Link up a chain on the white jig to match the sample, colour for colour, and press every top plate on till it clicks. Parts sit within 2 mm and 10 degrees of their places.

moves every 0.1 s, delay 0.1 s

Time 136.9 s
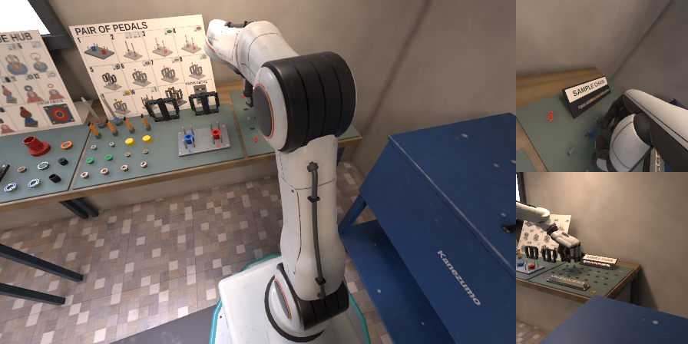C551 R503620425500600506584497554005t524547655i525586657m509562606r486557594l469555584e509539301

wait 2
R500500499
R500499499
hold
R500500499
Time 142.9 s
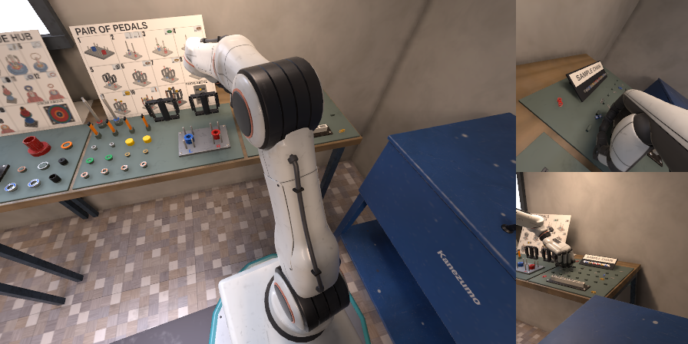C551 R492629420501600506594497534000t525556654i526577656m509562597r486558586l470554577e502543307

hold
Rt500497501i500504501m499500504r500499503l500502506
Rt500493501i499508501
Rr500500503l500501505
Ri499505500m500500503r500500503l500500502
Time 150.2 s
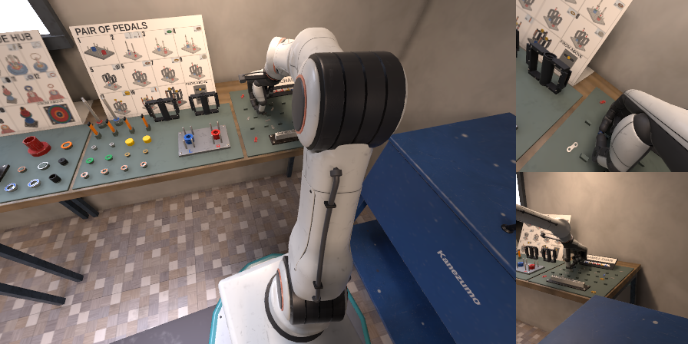C551 R498629429494600502469496595000t524552655i527577657m509562605r486558593l469555585e519536298

R499500499i500499498m500500496r500500496l501500496
Rm500499495l501500498
Rl501500498
Rl500500498
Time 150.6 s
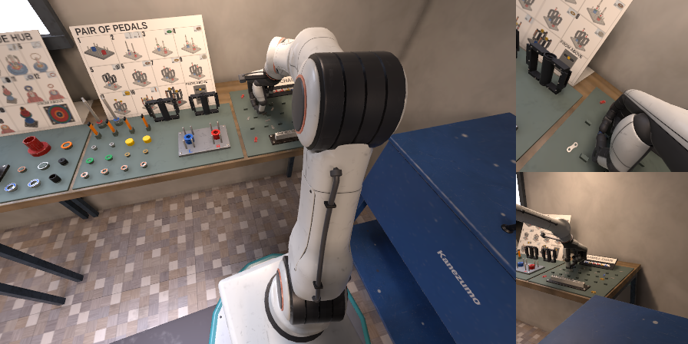C551 R498628429494600502469496595000t524552654i527576656m509561600r486557590l470555582e519536298

hold
hold
Rt501502499i500501500
Rl501499499
Rt500502499
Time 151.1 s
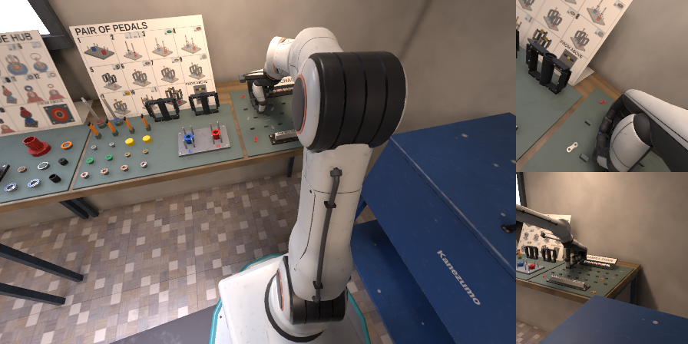C551 R498628429494600502469496595000t525552654i527577656m509561600r486557589l470555580e519536298

Ri500499500
Rl501500499
hold
hold
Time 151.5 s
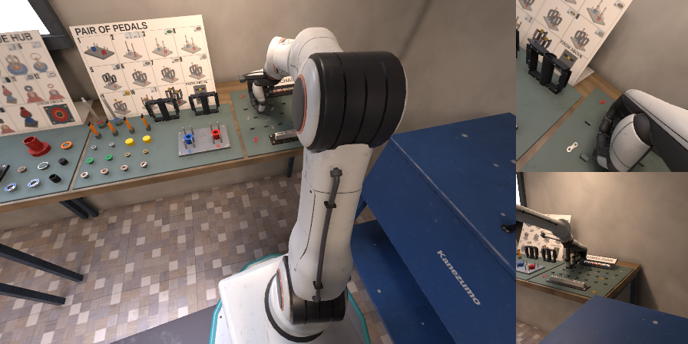C551 R498628429494600502469496595000t525552654i527577656m509561600r486557589l471555579e519536298

Rt500501500
Rt501500500l500500501
Rt500499500i500501500
Rt500498500i500502500
Rt500497500i500503500
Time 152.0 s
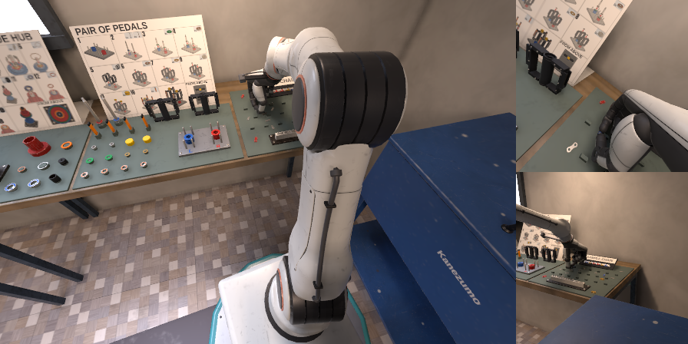C551 R498628430494600502469496595000t525551654i527577656m509561600r486557589l470555580e519536298

Rt500497500i500504500
Rt500499500i499505500m500501503r500500502l500500502
Rt500501500m500500503r500500503
R500500499i499502501m500500503l500500502
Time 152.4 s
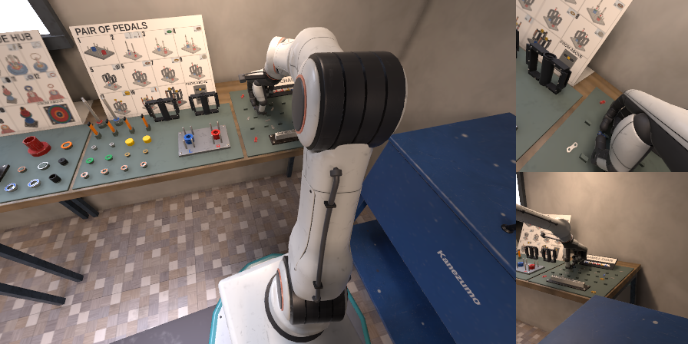C551 R498628430494600502469496595002t525549654i526583656m509561602r486557591l470555582e519536298

R501500499m500501503r499500502l500500502
R501500499l500501502
hold
Rr500500501
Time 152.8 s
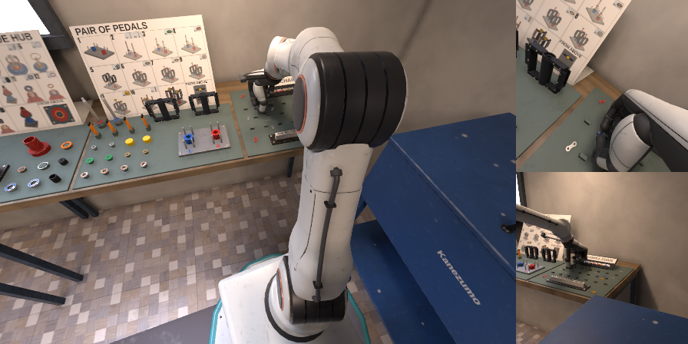C551 R499628430494600502469496595002t525549654i526584657m509562605r486557594l470555585e519536298

Rl501500501
hold
Rt499505500i500495500
hold
Ri501494500
Rt500499500i500498500
Rt501501498i501498498m500500499r500500499l500500499
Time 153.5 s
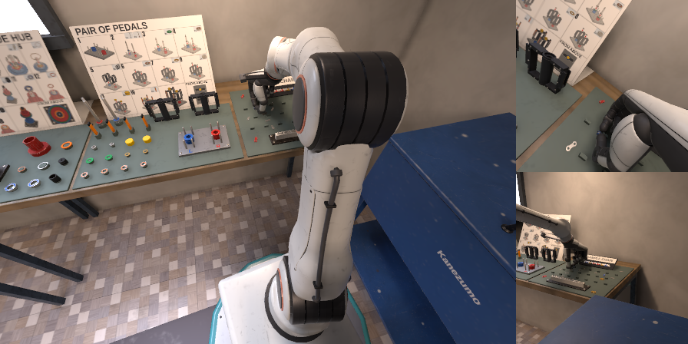C551 R499628430494600502469496595000t524551655i526579658m509562605r486557594l470555585e519536298

Rt501504498i501496497m500500495r500500496l501500496
hold
Ri500496498m500500495r500500496l501501496
Rm500500496r500500496l501501496
Rm500500496r500500496
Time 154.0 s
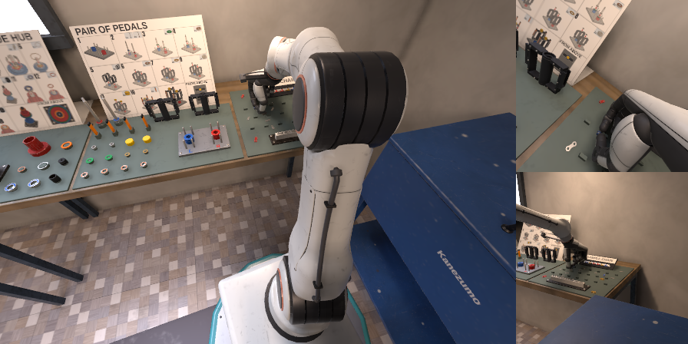C551 R499628430494600502469496595000t524552655i526579657m509562599r486557589l470556580e519536298

Rm500500496r500501496l500501497
Rm500500496r500501496l500501497
Rm500501496
Rr500501497l500501498
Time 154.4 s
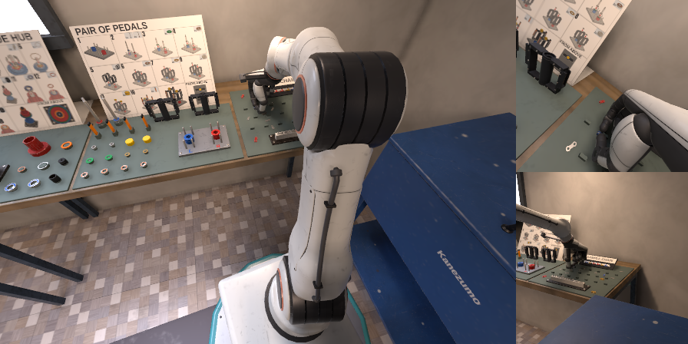C551 R499628430494600502469496595000t524552655i526579657m509562594r486558584l470557576e519536298

Rr499502498
Rl500501499
hold
Rr500501499
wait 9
Rr501500500
hold
hold
hold
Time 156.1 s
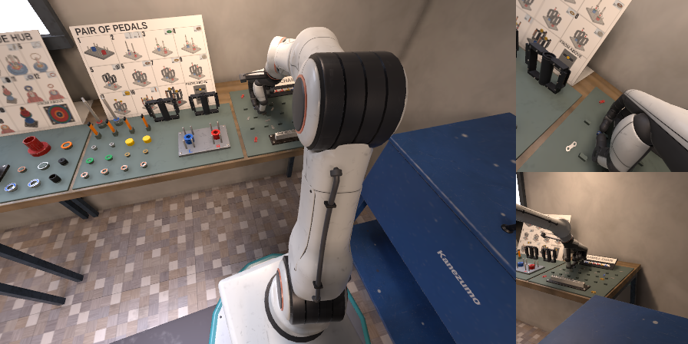C551 R499628430494600502469496595000t524552655i526579657m509563592r486560582l469558574e519536298

hold
Rr499500500
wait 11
Rl499500500
hold
hold
Rl501500500
hold
hold
hold
hold
hold
hold
Rl501500501
hold
hold
Rl501499500
hold
Rl501499500
Rl501500501
Rl501500501
hold
Rl501499500
hold
hold
R500499499l501500501
R500496499
R500493499
R499490499t500504498l502500501
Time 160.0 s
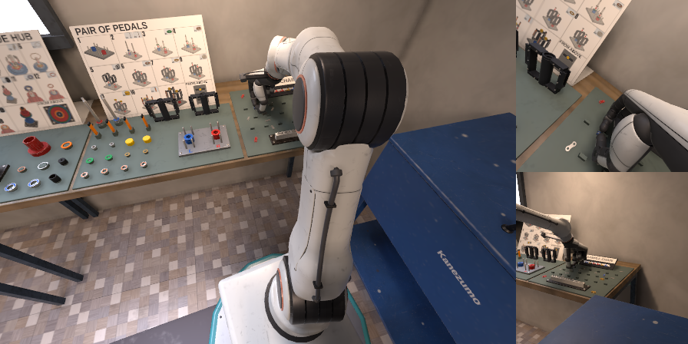C551 R499627430494600502469496595000t525552655i526579657m509563592r486560582l470557575e520536297

R499489499
R498490499
R498491499
R499493499l502500500
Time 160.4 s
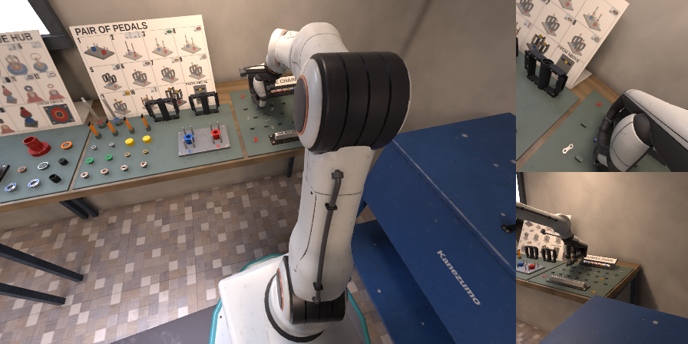C551 R499623430494600502469496595000t525556653i527576655m509563592r486560582l471557575e520536296

R499496498
hold
R499500499l502500501
hold
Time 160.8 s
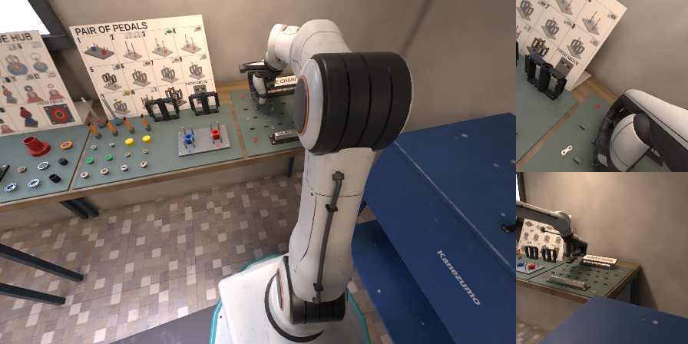C551 R499621430494600502469496595000t525556653i527576655m509563592r486560582l472557575e520536296

R500501499t500496502i499506502m499499512r500497510l499499509
R503500498t500490502i499511502
R507500498t500490501i499511501l499500505
R507500499m500500503r500500503l500500502
R506501499m500500502
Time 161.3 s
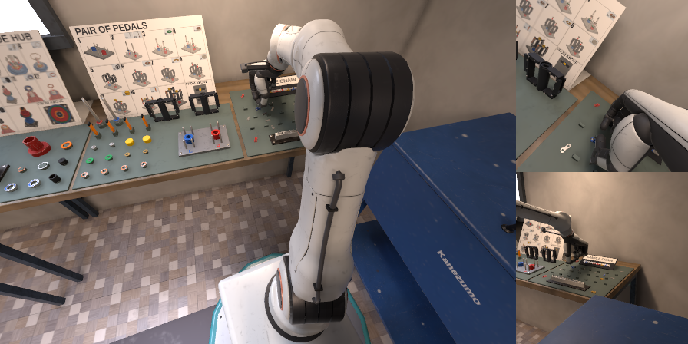C551 R501621429494600502469496595007t525546655i526587657m509562603r486557592l470556583e520536296

Rm500500502
hold
hold
hold
R499500499500493500500t500499500
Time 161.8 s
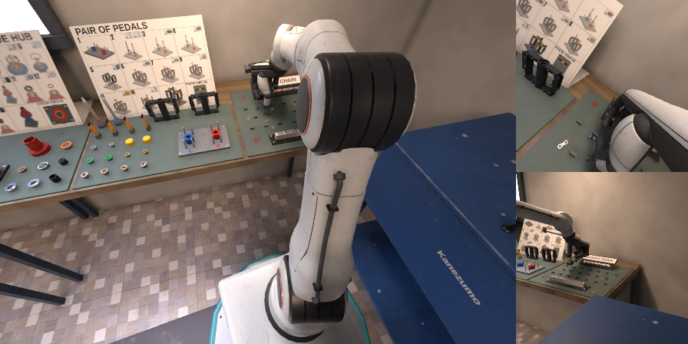C551 R502621430494600502469496595009t525545654i525589657m509562605r486557593l470555584e520536296

R499500500500485500500
R499500501500482500500
R498500501500482500500
R499500500500482500500
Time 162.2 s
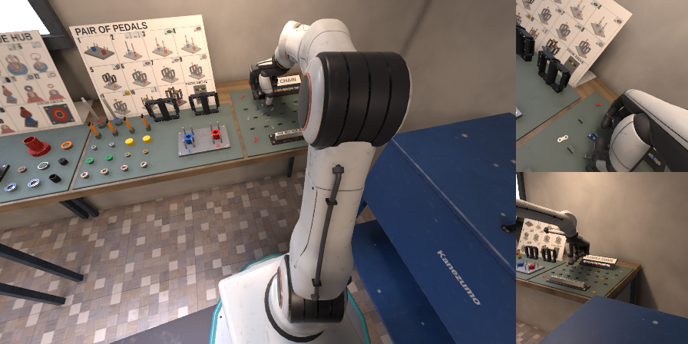C551 R502621430494600501450496586009t525544654i525589657m509562605r486557593l470555584e522538301

R499500500499481501500
R499500501499482501500
R499501501500482500500
R498501500500482500500
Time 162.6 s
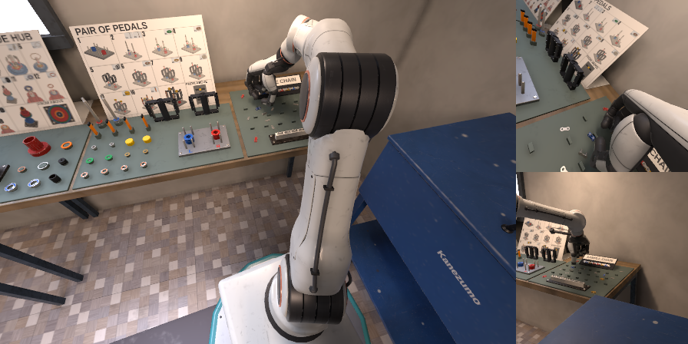C551 R502621431494600499428497569010t525544654i525589657m509562605r486557593l470555584e523542309

R499501500499482501500
R499501500499482501500
R499501500499482500500
R499501500499482500500
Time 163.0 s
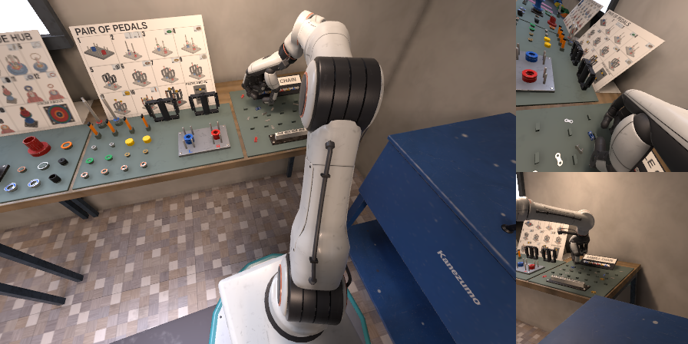C551 R502621431495600498412496547010t525544654i525589657m509562605r486557593l470555584e525547318

R499501500499484500500
R499501500499490500500
hold
R499501498
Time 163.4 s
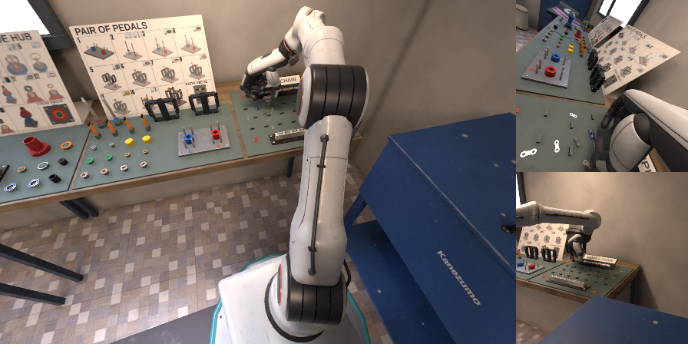C551 R502621431495600496404497529010t525544654i525589657m509562605r486557593l470555584e525552325

hold
R499501498
R497504496
R494507493
R493511492
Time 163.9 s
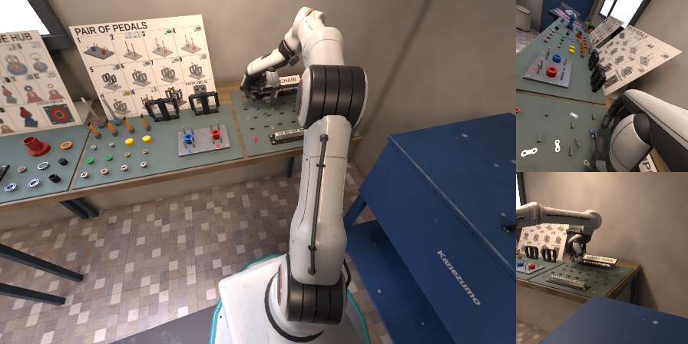C551 R501622430495600496404497529010t525544654i525589657m509562605r486557593l470555584e525551324

R495513493
R497513496
R498511497
R499508498
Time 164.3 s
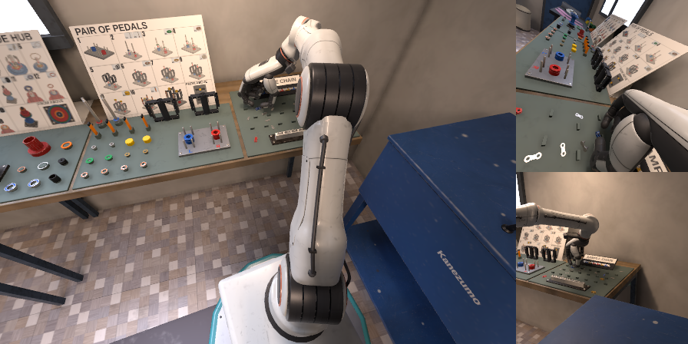C551 R499627429495600496404497529010t525544654i525589657m509562605r486557593l470555584e525551323

R499506498
hold
Ri499500500
hold
Rt500500501i499501500
Rt500503500i500498500
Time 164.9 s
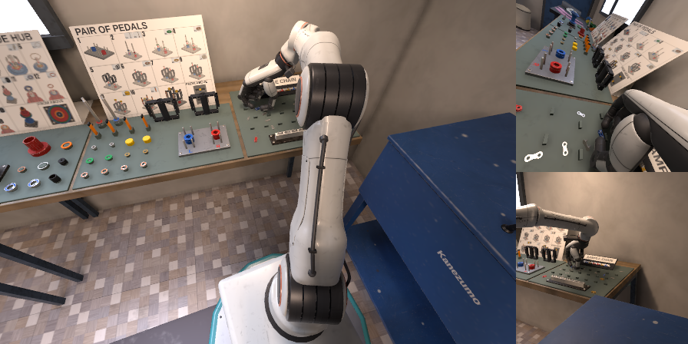C551 R499629428495600496404497529009t524544654i525589656m509562605r486557593l470555584e525551323

R499500499t500505500i501495500
R499499499
R499499499i501495500
Rt500502500i500495500
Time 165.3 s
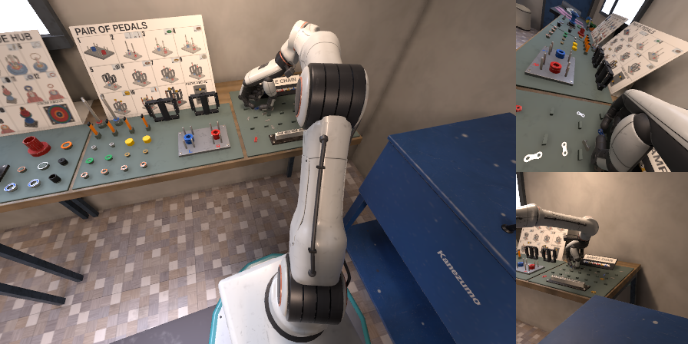C551 R499629429495600496404497529003t525549654i526584657m509562605r486557593l470555584e525551323

Rt500502500i500495500
Rt500503500i500495500
Rt500504500i501495500
Rt500504500i501495500
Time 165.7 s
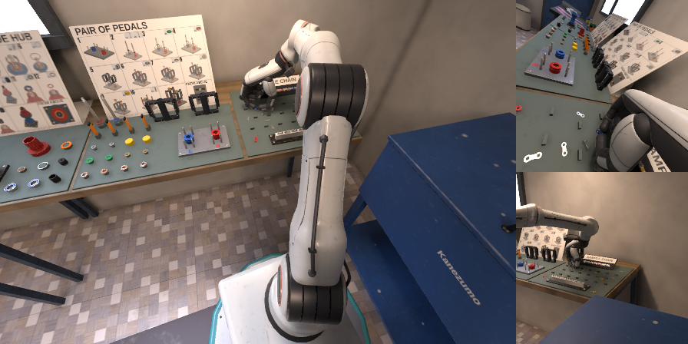C551 R499629429495600496404497529000t525552654i526578657m509562605r486557593l470555584e525551323

Rt500504500i501495500
Rt500500499i500499499
Rt500502498i500497497m500500496r499500497l500501497
R499499499r500500496l501500496
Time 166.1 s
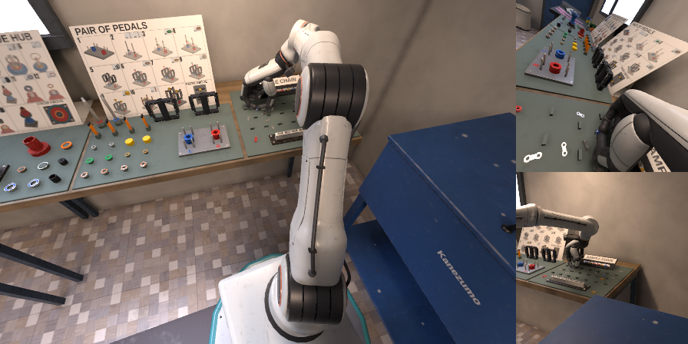C551 R499629429495600496404497529000t524553654i527576656m509562604r486557593l470556584e525551323

R499497499t501504499i500497499m500500495r500500496l501501496
R499496498t501503499i500499500m500500495r500500496l501501496
R499495498r500501496
R500494498m500500497l500501498
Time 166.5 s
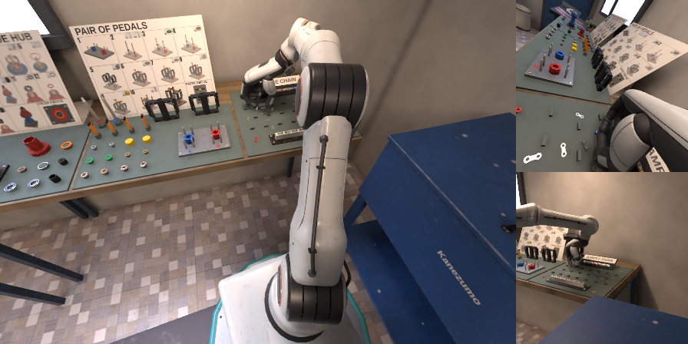C551 R499627428495600496404497529000t525553654i526576656m509562598r486557587l470557578e524550322

R500494499r499501499l500500499
R499496499
hold
hold
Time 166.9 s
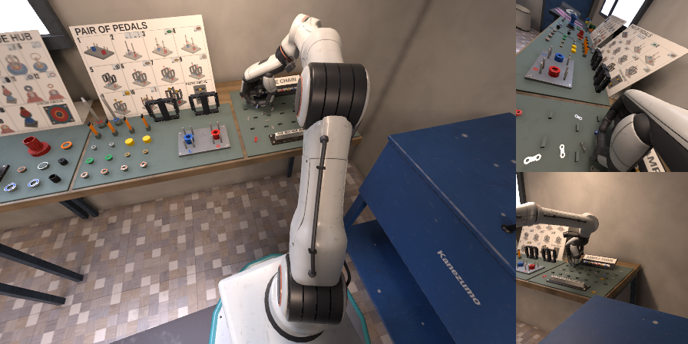C551 R499625429495600496404497529000t525553654i526576656m509562597r486558586l470557577e524550322

hold
Rr500501500l501499499
hold
hold
Rl501499499
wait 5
R495497502500501500500
R490495505500502500500
R482496509500507500500
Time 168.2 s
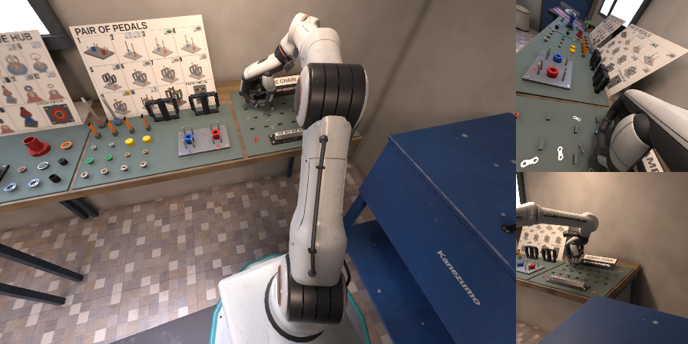C551 R497624430495600496405497531000t525553654i526576656m509562597r486559586l470556576e524551323

R477499512501512500500
R475500514501514500500
R475502514501514500500
R479506512501511500500
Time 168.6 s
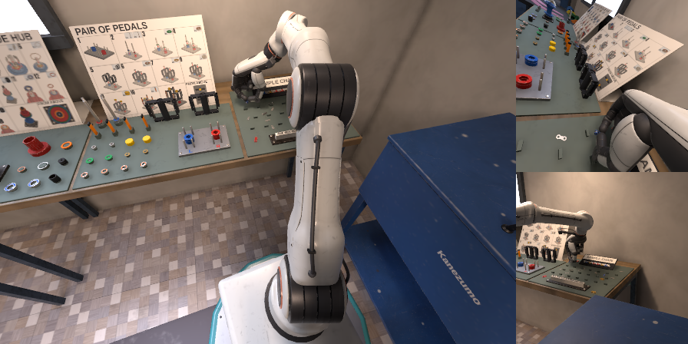C551 R487624436495600496412497548000t525553654i526576656m509562596r486559586l470556576e520551323

R486509508502506500500
R493510504
R497509500
R499507498
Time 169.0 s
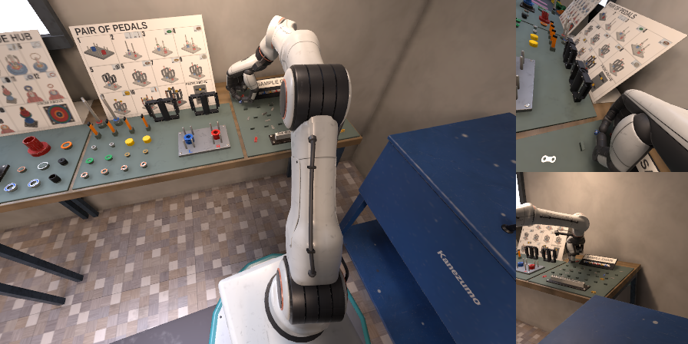C551 R483627439495600497415497553000t525553654i526576656m509562596r486559586l470556576e518551324

R499505498
R499503499
hold
hold
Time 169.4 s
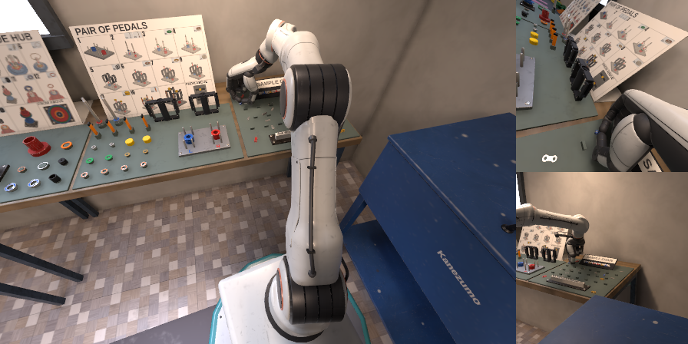C551 R483628439494600498415496553000t525553654i527575656m509562596r486559586l470556576e518551324

Rt500502499l500499500
Rt500501500i500499500l500499500
Rt500499500i500501500l500501500
Ri500502500l500501500
Rt500498500i500503500
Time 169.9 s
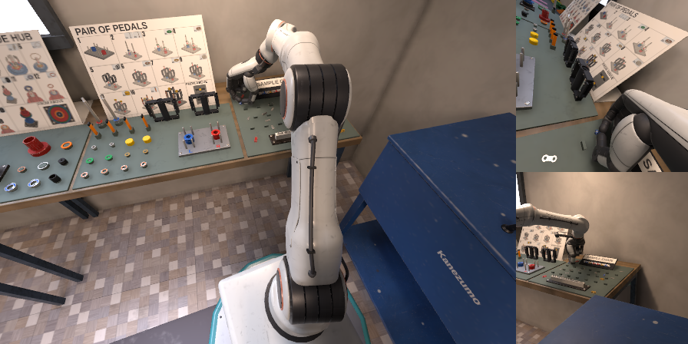C551 R483628439494600498415496553000t525553654i527576656m509562596r486559586l469556576e518551324

Rt500497500i499503500
Rt500494500i499507500m500500501r500499501l501500501
Rt500496500m500500503r500498504l501500502
Rt500499500m500498505r500498504l501498504
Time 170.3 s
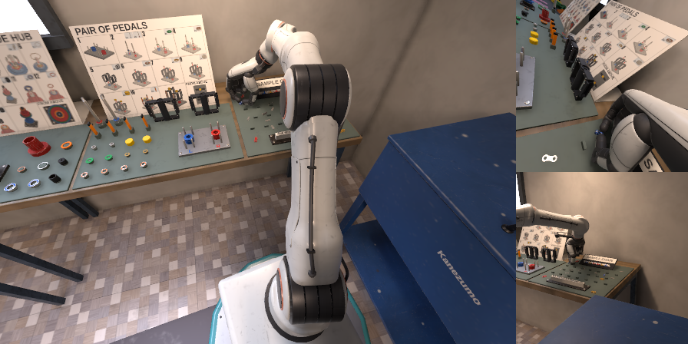C551 R483629439494600498415496553003t524548654i526582656m509562597r486558586l469556577e518551324

Rm500499505r500500505
R500499498i500501500m500500503r500500503l501500502
R500495499m500501503r500500503l501500502
R500490499m500501503r500500502
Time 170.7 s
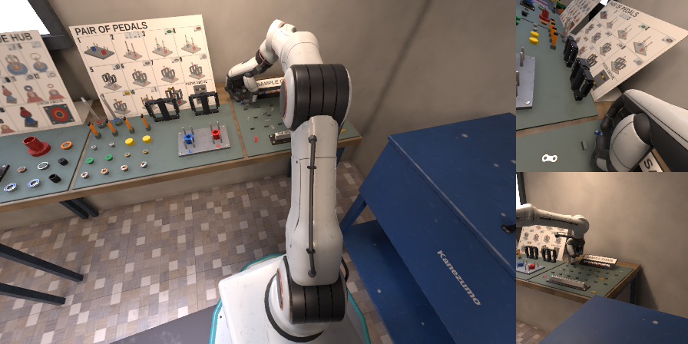C551 R483628439494600498415497553004t524548654i526585656m509561602r486557592l470554581e519551323

R502486502l500500502
R505486504
R507490504l500501501
R505494503l500501501
